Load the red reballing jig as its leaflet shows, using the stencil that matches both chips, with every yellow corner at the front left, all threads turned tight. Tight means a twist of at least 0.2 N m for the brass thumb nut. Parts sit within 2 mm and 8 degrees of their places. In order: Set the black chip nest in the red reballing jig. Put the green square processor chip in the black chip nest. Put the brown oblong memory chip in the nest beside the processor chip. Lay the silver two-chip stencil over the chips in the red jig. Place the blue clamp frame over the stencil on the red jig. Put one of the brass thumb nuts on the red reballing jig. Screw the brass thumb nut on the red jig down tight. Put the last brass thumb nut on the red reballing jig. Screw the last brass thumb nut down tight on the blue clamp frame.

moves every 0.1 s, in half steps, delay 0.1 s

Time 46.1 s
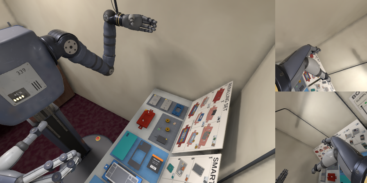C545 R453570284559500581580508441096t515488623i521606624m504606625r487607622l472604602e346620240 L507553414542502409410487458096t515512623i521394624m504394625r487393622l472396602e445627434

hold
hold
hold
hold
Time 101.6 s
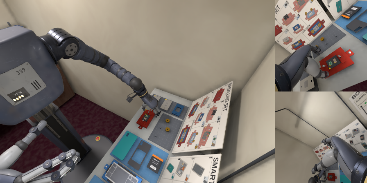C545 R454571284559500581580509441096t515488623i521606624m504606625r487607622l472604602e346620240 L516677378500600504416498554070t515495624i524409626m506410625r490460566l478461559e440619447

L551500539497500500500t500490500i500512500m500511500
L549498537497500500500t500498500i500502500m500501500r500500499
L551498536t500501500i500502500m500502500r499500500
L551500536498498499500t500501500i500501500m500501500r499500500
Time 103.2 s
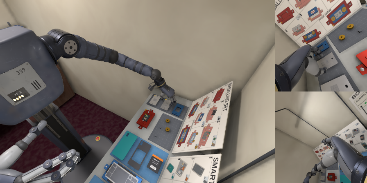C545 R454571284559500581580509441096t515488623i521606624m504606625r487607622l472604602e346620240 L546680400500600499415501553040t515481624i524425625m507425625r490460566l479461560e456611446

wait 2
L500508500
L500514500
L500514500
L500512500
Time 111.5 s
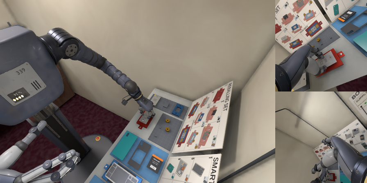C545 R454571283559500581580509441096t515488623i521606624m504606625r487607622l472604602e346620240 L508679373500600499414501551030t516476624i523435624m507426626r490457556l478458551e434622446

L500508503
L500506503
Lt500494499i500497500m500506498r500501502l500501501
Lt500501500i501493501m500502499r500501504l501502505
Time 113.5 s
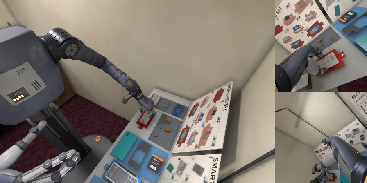C545 R454571284559500581580509441096t515488623i521606624m504606625r487607622l472604602e346620240 L509676374500600499414501551042t515482625i524425625m506424626r490460566l478461560e435620447

L587482522500504500500
L598492525500504500500
L599496523500504500500
L596498524
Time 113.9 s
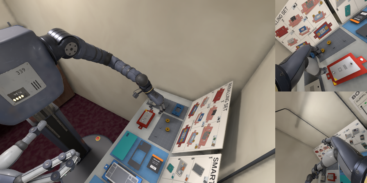C545 R454571284559500581580509441096t515488623i521606624m504606625r487607622l472604602e346620240 L527671378500600499415500553042t515482625i524424625m506424626r490460566l478461560e448615447

L598498525501502498500
L598500525501504498500
L596502524
L584512520498502499500
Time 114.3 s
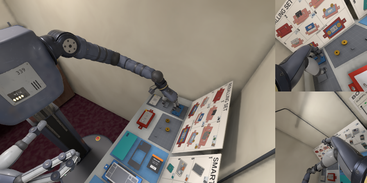C545 R454571284559500581580509441096t515488623i521606624m504606625r487607622l472604602e346620240 L548671384500600500417500555042t515482625i524424625m506424626r490460566l478461560e462612440

L567524516498502499500
L542532510
L519534504
L506528502501500498500
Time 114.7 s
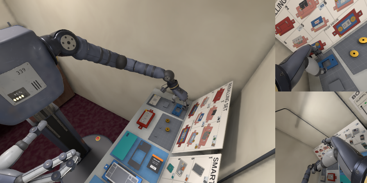C545 R454571284559500581580509441096t515488623i521606624m504606625r487607622l472604602e346620240 L563675388500600499417500556043t515482625i524424625m506424626r490460566l478461560e471613429

L500520503
hold
L498502499
hold
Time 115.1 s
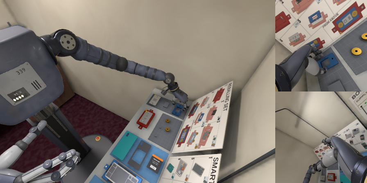C545 R454571284559500581580509441096t515488623i521606624m504606625r487607622l472604602e346620240 L564680388500600499417501556043t515482625i524424625m506424626r490460566l478461560e471614426

hold
hold
L500508500
L500514500
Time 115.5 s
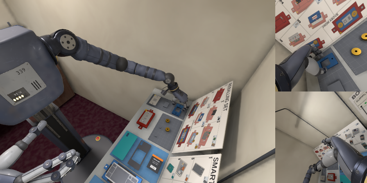C545 R454571284559500581580509441096t515488623i521606624m504606625r487607622l472604602e346620240 L564680388500600499417501556043t515482625i524424625m506424626r490460566l478461560e471614426

L500514500
L500512500
L500508500
L500506500
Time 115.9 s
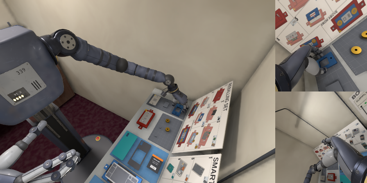C545 R454571284559500581580509441096t515488623i521606624m504606625r487607622l472604602e346620240 L564683388500600499417501556043t515482625i524424625m506424626r490460566l478461560e472615425

hold
hold
Lt500495499i500504500m500505499
Lm500506499
Lt500495500i500504500m500501500
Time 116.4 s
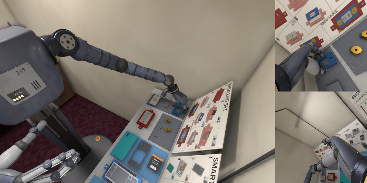C545 R454571284559500581580509441096t515488623i521606624m504606625r487607622l472604602e346620240 L564683388500600499417501556040t515481624i524426625m506425625r490460566l478461560e472615424

Lt500496500i500504500
Lt500501500i500504500
Li500505500
Lt501498500i500501500m500502500
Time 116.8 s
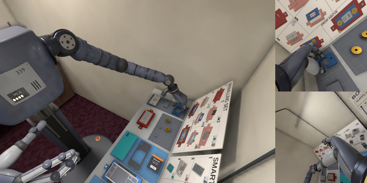C545 R453571284559500581580509441096t515488623i521606624m504606625r487607622l472604602e346620240 L564683388501600499417501556036t515479624i524429625m506426626r490460566l478461560e472615424

Lt501492499i499502499m500504499r500500499l501500499
Lt501487498i499504499m500506498r500500497l501500497
Lt501486497i499506499m500506498
Lr500500497l501500497
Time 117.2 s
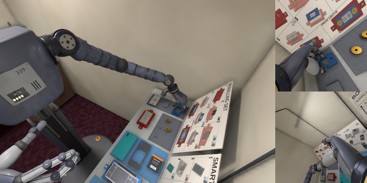C545 R453571284559500581580509441096t515488623i521606624m504606625r487607622l472604602e346620240 L564683388501600499417501556036t515479624i524429625m506427625r490460564l479461558e472615424

Lr500500497l501499497
hold
Lr500500497l500500498
Lr500499497l500500498
L499504502
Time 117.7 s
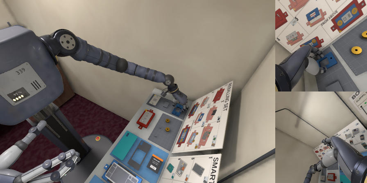C545 R453571284559500581580509441096t515488623i521606624m504606625r487607622l472604602e346620240 L564683388501600499417501556035t515479624i524429625m506427625r490460560l479460554e472615424

L499494502
L497478500r500499498l500499498
L491458499
L479446495
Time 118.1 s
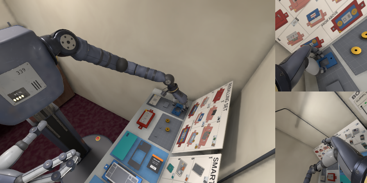C545 R454571284559500581580509441096t515488623i521606624m504606625r487607622l472604602e346620240 L564681388500600499417501556035t514479624i524430626m506427625r490459558l479460553e471615426

L452450488r500499499l500499499
L426462480500498500500
L411480476
L407494476499498502500e447504543
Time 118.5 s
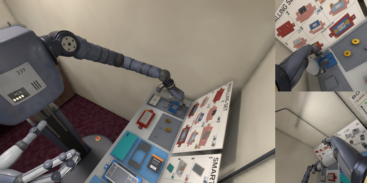C545 R454571284559500581580509441096t515488623i521606624m504606625r487607622l472604602e346620240 L554671385501600500417501556035t514479624i524430626m506427625r490458556l478459551e465612437

L405500475499498502500
L406500473
L406500473500498500500
L406500473
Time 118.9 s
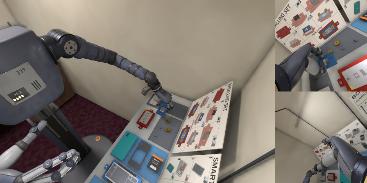C545 R454571284559500581580509441096t515488623i521606624m504606625r487607622l472604602e346620240 L533670380501600499416501554035t514479624i524430626m506427625r490458556l478458551e453613446

L416500477500498503500
L428502481
L444504485500498500500
L459504488
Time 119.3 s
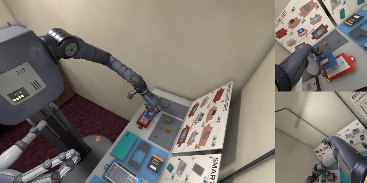C545 R454571284559500581580509441096t515488623i521606624m504606625r487607622l472604602e346620240 L515670374501600499415501553035t514479624i524430626m506427625r490458556l478458551e442616449

L473506493
L485506497
L494504498500500503500
hold
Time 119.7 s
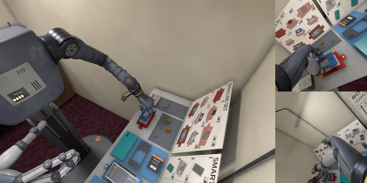C545 R454571284559500581580509441096t515488623i521606624m504606625r487607622l472604602e346620240 L508671373501600499415501552035t514479624i524430626m506427625r490458556l478458551e437618449

hold
L500500500
hold
hold
L501500498500498500500
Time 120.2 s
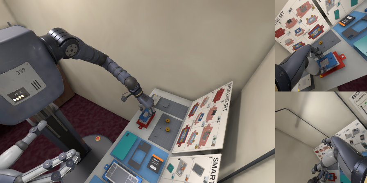C545 R454571284559500581580509441096t515488623i521606624m504606625r487607622l472604602e346620240 L508672373500600500415500552035t514479624i524430626m506427625r490458556l478458551e437618449

L501500498500496500500
hold
L498500499
L500504500
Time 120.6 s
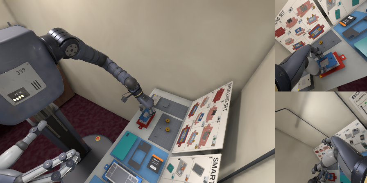C545 R454571284559500581580509441096t515488623i521606624m504606625r487607622l472604602e346620240 L508672372500600500414500551035t514479624i524430626m506427625r490458556l478458551e437619448

L500506500
L500510500
L500514500
L500516500
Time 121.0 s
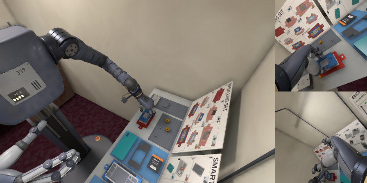C545 R454571284559500581580509441096t515488623i521606624m504606625r487607622l472604602e346620240 L508674372500600500414500551035t514479624i524430626m506427625r490458556l478458551e437619447

L500516500
L500512500
L498508499
L499504502
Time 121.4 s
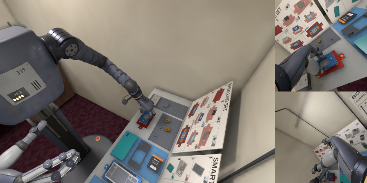C545 R454571284559500581580509441096t515488623i521606624m504606625r487607622l472604602e346620240 L508677372500600500414500551035t514479624i524430626m506427625r490458556l478458551e436620446

hold
hold
hold
L500502500
L501502498
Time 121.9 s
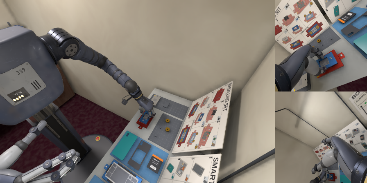C545 R454571284559500581580509441096t515488623i521606624m504606625r487607622l472604602e346620240 L508677373500600500414500551032t514477624i523435624m506426626r490458556l478458551e436620447

hold
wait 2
L499502502
L498502503
hold
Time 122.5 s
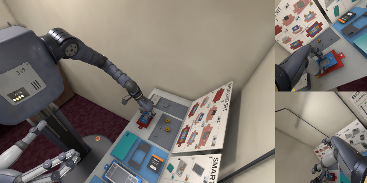C545 R454571284559500581580509441096t515488623i521606624m504606625r487607622l472604602e346620240 L508678373500600500414500551031t514477624i523436624m506425626r490458556l478458551e436621446

hold
L499498502
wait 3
L500502500
hold
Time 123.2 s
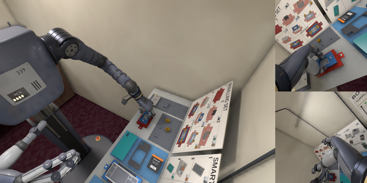C545 R454571284559500581580509441096t515488623i521606624m504606625r487607622l472604602e346620240 L508678373500600500414500551031t515476624i523436624m506424626r490458556l478458551e435620447

L500502500
L500502500i500499500r499499500
L500502500t501493499i500497500m500507498r500500501l500501501
Lt501500500i500493501m500503499r500501503l501502505
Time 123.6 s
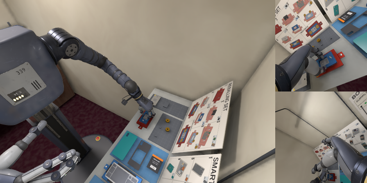C545 R454571284559500581580509441096t515488623i521606624m504606625r487607622l472604602e346620240 L508678373500600500414500551031t515476624i523435624m506424626r490458556l478458551e435621447

Lt500505500i501491501m500501499r500502508l501503506
Lt500506501i501492501r500501505l501501507
hold
Lm500499500r500500502
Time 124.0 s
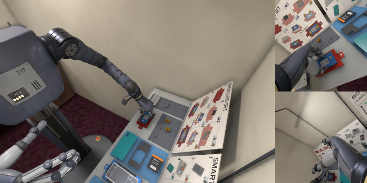C545 R454571284559500581580509441096t515488623i521606624m504606625r487607622l472604602e346620240 L508678373500600500414500551038t515480624i524426625m506425625r490459563l479461557e435621447

Ll500500501
Lr500500502
Lt500499500r500500502
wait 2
L506492499500496500500t500497499i500502500
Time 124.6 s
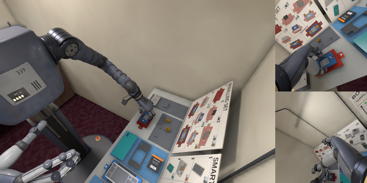C545 R454571284559500581580509441096t515488623i521606624m504606625r487607622l472604602e346620240 L508678373500600500414500551042t515482625i524425626m506425625r490459566l479461559e435621447

L514486498500492500500t501492499i499504500m500503500r500500499l500500499
L526486494498486499500t500498500i500501500m500501500r500501500l501500500
L537490492500480500500t500494499i500503499m500503499r500500499l500500499
L549494490500472500500t500501500i500501500m500502500r500500501l500500501
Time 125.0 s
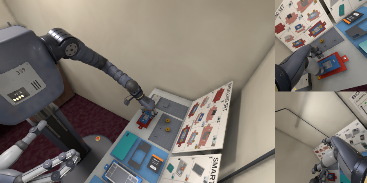C545 R454571284559500581580509441096t515488623i521606624m504606625r487607622l472604602e346620240 L512676372500600499410501544035t515477624i524427626m506426625r490460565l479461559e436622444

L555496488500468500500t500497500i500503500
L559500486500466500500t501494499i500504500m500503500r500500498l500500498
L561500487501466498500t500502500i501500500m500501500r499500500l501500500
L561500487501466498500i500499500r500500501
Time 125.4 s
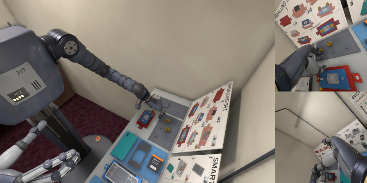C545 R454571284559500581580509441096t515488623i521606624m504606625r487607622l472604602e346620240 L525676370500600499402500520027t516473624i524431625m506429625r490460565l478461558e441630432

L560500488501466498500i500498500l500500501
L554502489500470500500
L546504491500474500500
L535506493501478498500
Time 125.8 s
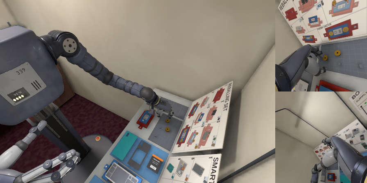C545 R454571284559500581580509441096t515488623i521606624m504606625r487607622l472604602e346620240 L537676367500600499400500496033t515478624i524429625m506429625r490460566l478461559e448634418

L526508494501484498500
L515510496500492500500
L506512499500496500500
hold
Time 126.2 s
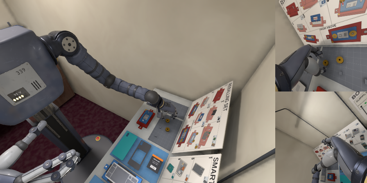C545 R454571283559500581580509441096t515488623i521606624m504606625r487607622l472604602e346620240 L542678366500600500401500486033t515478624i524429625m506429625r490460566l478461559e452635411

L500502500
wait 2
L500504500
L500510500
L500516500
